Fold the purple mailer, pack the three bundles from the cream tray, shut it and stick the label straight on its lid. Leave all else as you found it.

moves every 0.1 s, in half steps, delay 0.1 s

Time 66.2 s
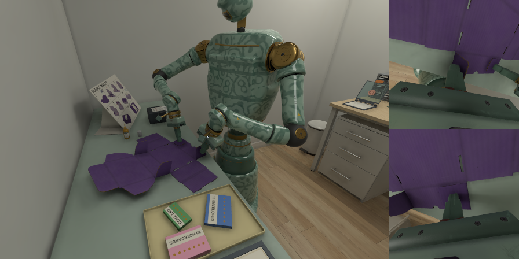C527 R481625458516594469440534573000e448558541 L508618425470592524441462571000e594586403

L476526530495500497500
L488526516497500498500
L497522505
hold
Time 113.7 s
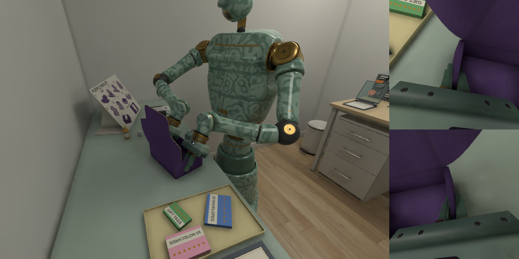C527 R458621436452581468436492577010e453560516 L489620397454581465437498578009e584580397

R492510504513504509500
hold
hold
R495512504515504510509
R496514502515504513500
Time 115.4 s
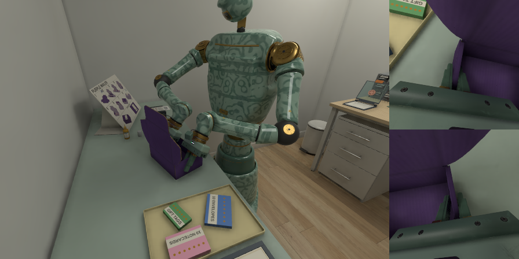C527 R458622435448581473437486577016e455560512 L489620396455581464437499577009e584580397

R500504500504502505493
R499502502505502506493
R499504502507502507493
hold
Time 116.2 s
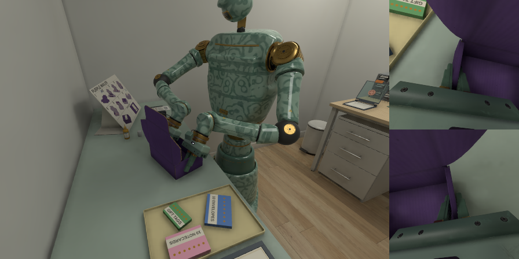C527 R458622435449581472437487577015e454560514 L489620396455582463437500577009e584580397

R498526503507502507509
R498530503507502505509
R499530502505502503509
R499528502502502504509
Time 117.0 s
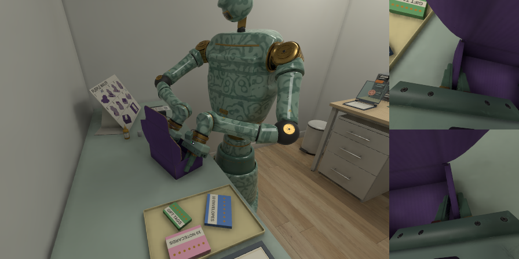C527 R458624436448582475438483576020e456561512 L489620396455582463437500577009e584580397

R497524500
R497528500
hold
R496528499
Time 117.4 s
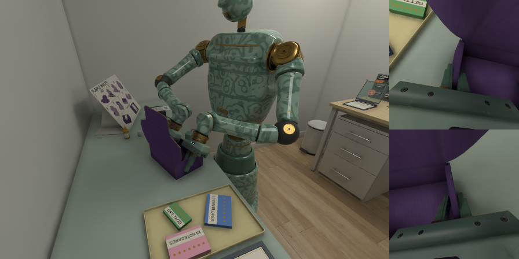C527 R458624436448582476438483576020e456561512 L489620396455582463437500577009e584580397

hold
hold
R496508499495502504522
R497490500490502500500e492494511
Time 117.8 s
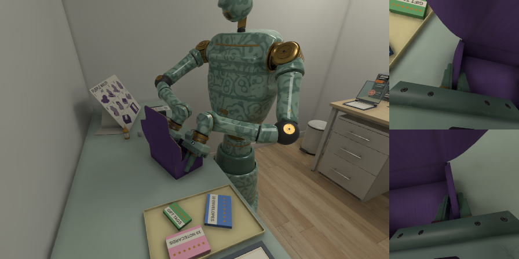C527 R458624436449582476437484576020e456561512 L489620396455582463436500577009e584580397

R497478500485500497500e483488520
R498472499483500493500
R498482499489500495500
hold
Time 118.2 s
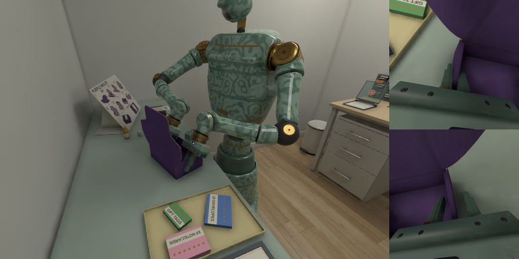C527 R458620436452582468438494578042e453559516 L489620396455582463437500577009e584580397

hold
R503500500
R503500500498500499493 L500502500500500500526
R507498505495500497500 L507494505e503494495
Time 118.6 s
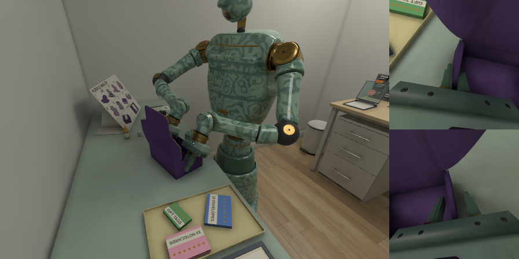C527 R458620436452582467437495578042e453559517 L489620397455582464437500577009e584580397

R513492509493500493500 L517482510501500498500
R525466520502500487500 L529456518507500490500
R533442533511500481500 L539436525514500483500
R525430545518500478500e472452515 L546428518518500478500
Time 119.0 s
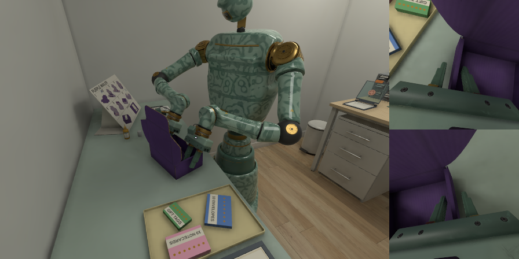C527 R462614439459585467437500578035e451558520 L494614400459585467437500577035e585579396

R516430553522500476500e469442519 L553428506520498475500e492466467
R505432558523500475500e471440526 L556430494521500474500e495450455
R499436556520500475500 L554434490520500475500
R500460534513500485500 L533458494512500484500
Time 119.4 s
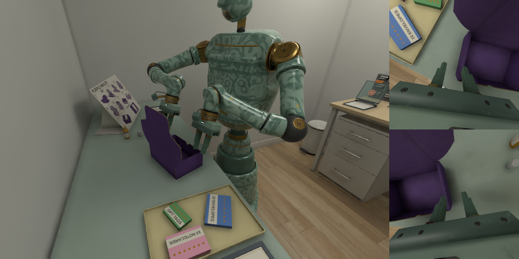C527 R465599451475595479437500577035e445546525 L506599400475595480437499577035e585572389

R501486513
R500500503
hold
hold
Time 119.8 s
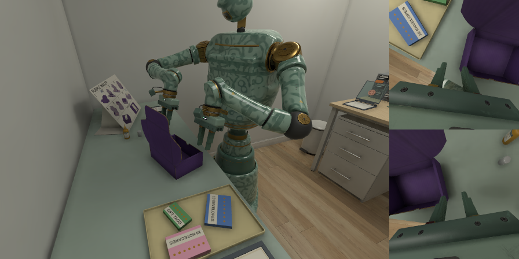C527 R465596453480596483437500577035e443542527 L509595400480596483437500577035e584567385

hold
L502498501
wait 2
R471500531 L539498476
R443500555 L578498453
R460498542 L593498446e609486489
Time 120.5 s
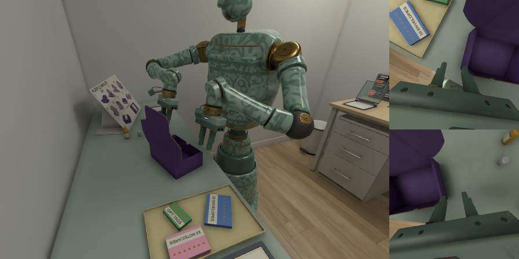C527 R462596456480596483437500577035e443542531 L512595397480596483437500577035e588566384

L591500445e610482498
L591502442e610470500
L586500446e601462503
L552498468
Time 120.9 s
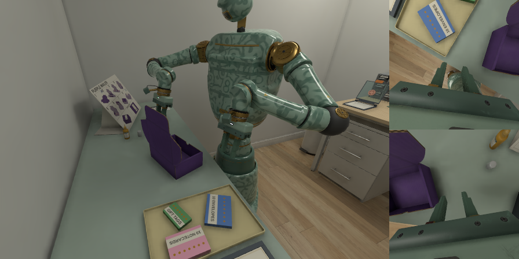C527 R457596461480596483437500577035e442541538 L532595385479596483437500577035e613561383

L516498492
R499500502
L500500500
B500500499
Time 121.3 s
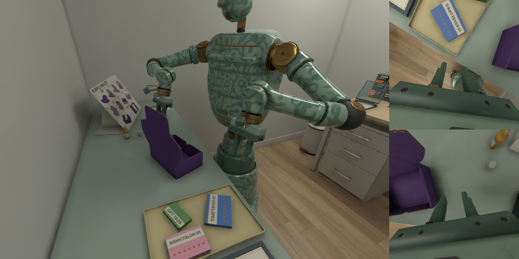C527 R457596461480596483437500577035e442541538 L539595381480596483437500577035e621557383

B500504491
B501512476
B501520461
B502526448
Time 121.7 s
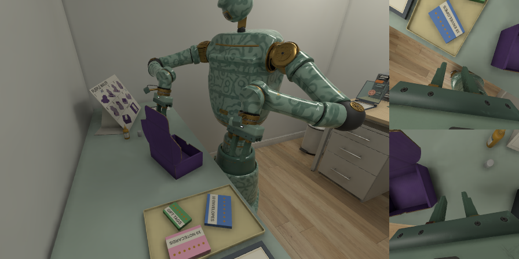C527 R457596464479596484440500580035e445541540 L536595381479596484439500580035e618557379

B502530439
B502531436
B503531438
B502528444
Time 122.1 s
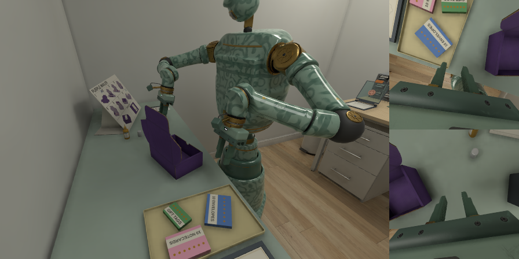C527 R458596474476596488455500589035e460541551 L522595378477597488455500589035e602557362

B501522455
B501515470
B501507486
hold
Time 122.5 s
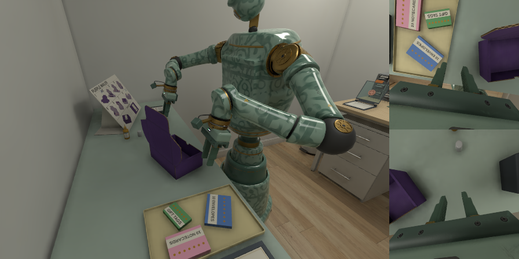C527 R461596481475596491467500595035e473541558 L510595377475597491467500595035e587557351

hold
hold
hold
hold
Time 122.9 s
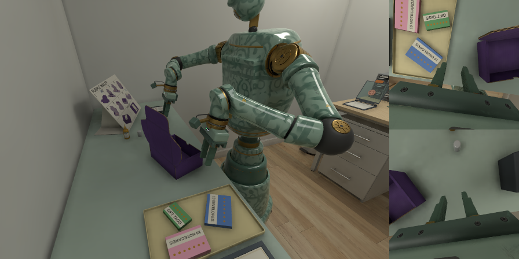C527 R461596481475596492468500595035e474541558 L509595377475597491468500595035e587557350

hold
L538510478505474489540
L571518455511450481540
L564516448510440483540
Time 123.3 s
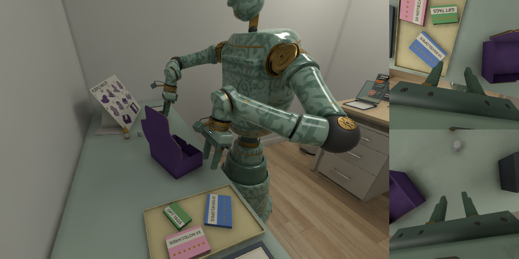C527 R461596481475596491468500595035e474541558 L515597374482598491455500589065e589555349

L542510451507436487524
L518504458502436494500
L501500461497436500500
L492502460493436503500
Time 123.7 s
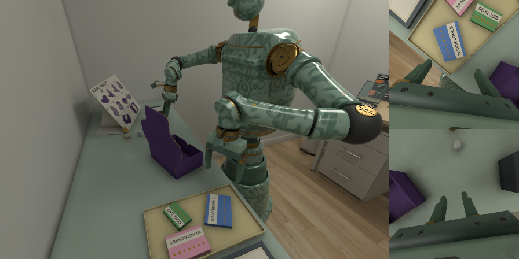C527 R461596481475596492468500595035e474541558 L522599363493599490418501558099e595547346

L488508465493440503500e482516504
L490536473493452503500
L494560481496466502500
L497542490497482500500
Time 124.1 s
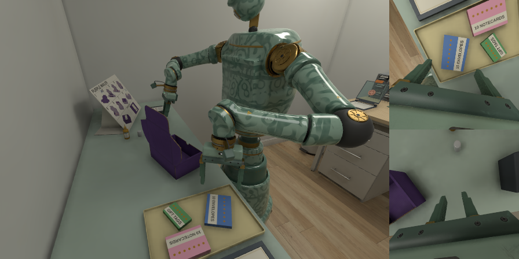C527 R461596481475596492468500595035e474541558 L520604356497599484402501520099e592550347

L498514499
L502500501499502502500
hold
hold
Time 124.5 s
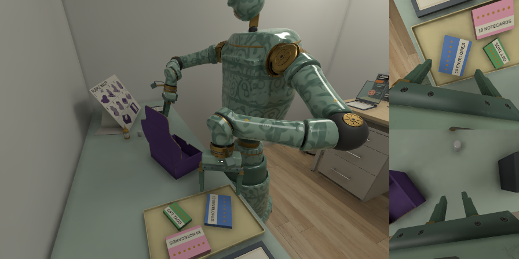C527 R461596481475596492468500595035e474541558 L520608355498598483401500515099e592553348

L500544490
L500584480
L500580486
L501552496
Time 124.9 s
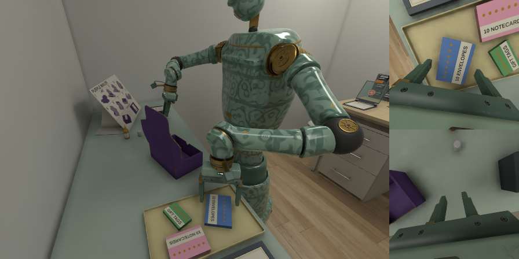C527 R461596481475596492468500595035e474541558 L519619353498599483401500515099e592557350

L502524501
L502508501
hold
hold
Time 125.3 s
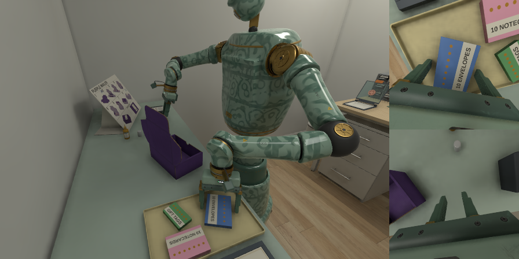C527 R461596481475596492468500595035e474541558 L519625352497598483401500515099e592560352

L500498500500500500496
hold
L500498500500500500496
hold
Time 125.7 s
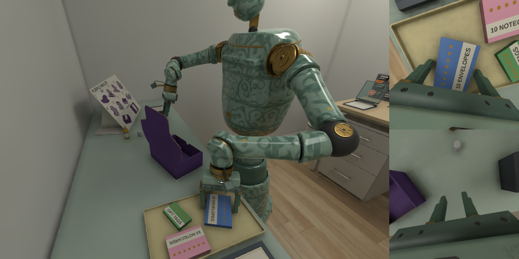C527 R461596481475596492468500595035e474541558 L519625352497599483401500515091e592560352

L502500501500500500496
hold
L500498500500500500496
L500498500
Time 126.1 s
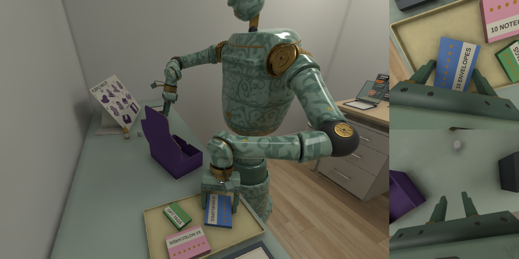C527 R461596481475596492468500595035e474541558 L519625353498599483401500515083e592560352

L500500500500500500496
hold
L502500501500500500496
hold
L500500500500500500496
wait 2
L500452500
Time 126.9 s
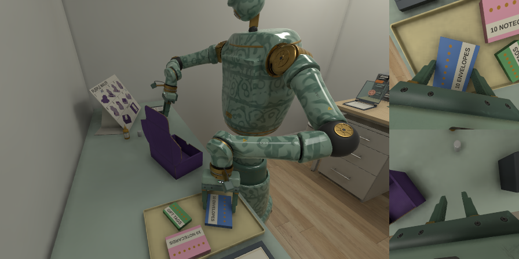C527 R461596481475596492468500595035e474541558 L519624352498599483401500515080e592560352

L500404503500504500500
L506398519503524500500
L511414533505546496500
L513442544508560496500e514474490
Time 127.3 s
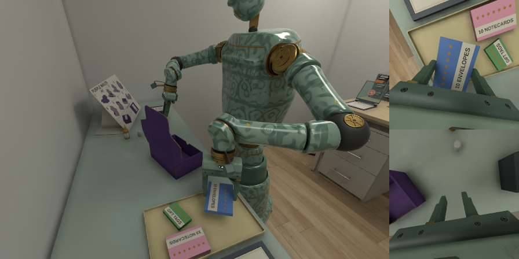C527 R461596481475596492468500595035e474541558 L520609354496599484403500523080e593552348

L510468554508566496500
L499484570506564495500
L478490585505558496500
L452496591503536500500
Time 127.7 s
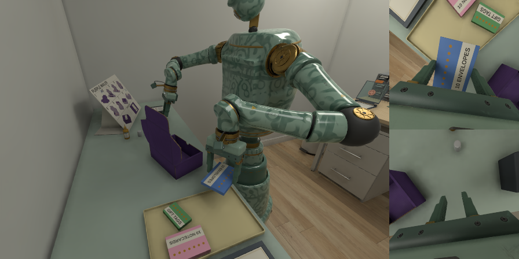C527 R461596481475596492468500595035e474541558 L522600366493599491424501565080e594550347

L436502589500514503500
L428504586499504504500
L427504585498500503500e400542544
L428504586498500503500e399536551
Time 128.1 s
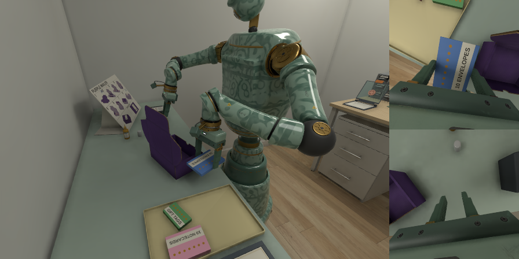C527 R461596481475596492468500595035e474541558 L509601386491599493437500577080e575560353

L429504585498500506500e406524553
L428502584e409518558
L428502586499500504500e413514566
L428504586498500503500e419510572
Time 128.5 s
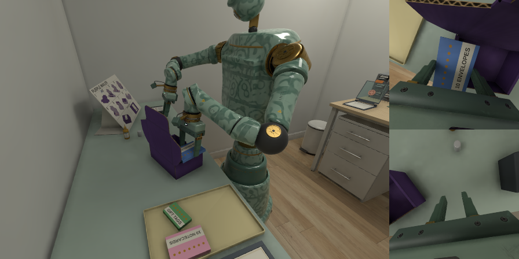C527 R461596481475596492468500595035e474541558 L493602405489599491437500577080e553566365

L434504578498500503500e432508571
L461502548499500504500
hold
L503500500
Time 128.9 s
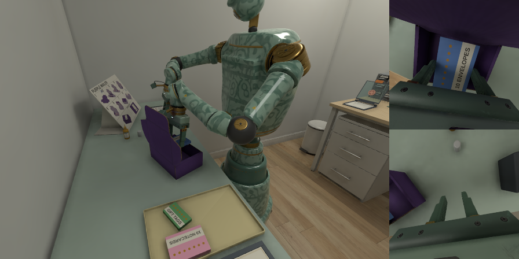C527 R461596481475596492468500595035e474541558 L479602421487598488437501578080e538567379

hold
hold
hold
L493536495
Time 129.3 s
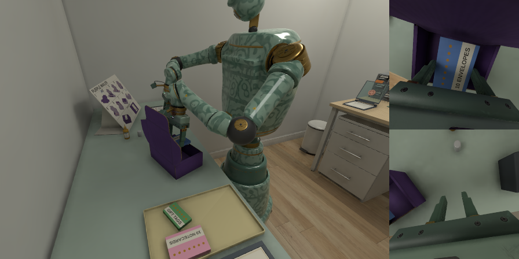C527 R461596481475596492468500595035e474541558 L479602421486598489437500578080e538568379

L489574492
L492586494
L496582495
L500560497
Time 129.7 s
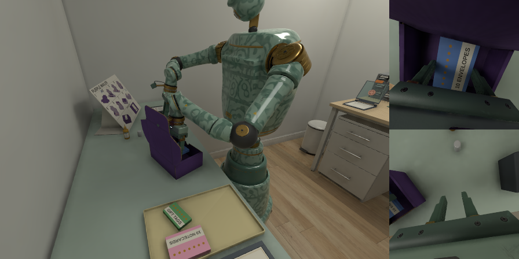C527 R461596481475596492468500595035e474541558 L477615420487599489437500577080e542575383

L501534498
L500514500
hold
L502500501500500500500
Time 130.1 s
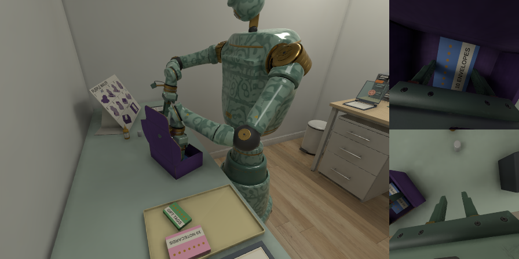C527 R461596481475596492468500595035e474541558 L477624419486598489437500577080e545578385

hold
L500502500500500500519
hold
hold
hold
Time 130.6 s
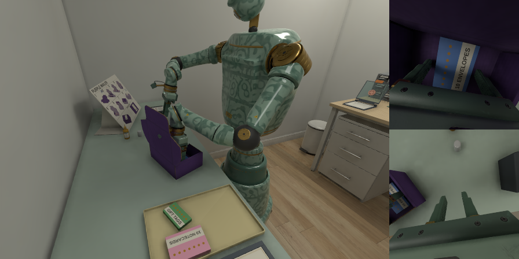C527 R461596481475596492468500595035e474541558 L477625419487598489437500578099e545578385

L502498501
hold
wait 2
L507452505
L515406510
